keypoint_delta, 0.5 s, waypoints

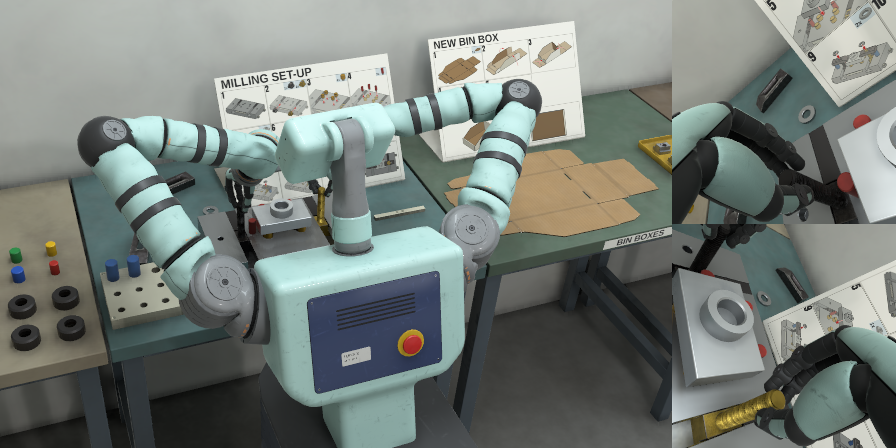R 12 1009 1463, 1 100 0, -85 1 53, 11, tips 13 27 104, 20 51 105, 6 50 105. L -151 1009 1402, 1 100 0, 61 -1 -79, 12, tips 13 -26 105, 20 -50 106, 6 -51 106. Base. Camera 1135, 2 60 80, 100 -4 0

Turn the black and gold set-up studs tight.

R501499501490500508508499494t500507499i499497498m500497498 L501499500491501511504500490t501486496i499507497m500506497 B500500500
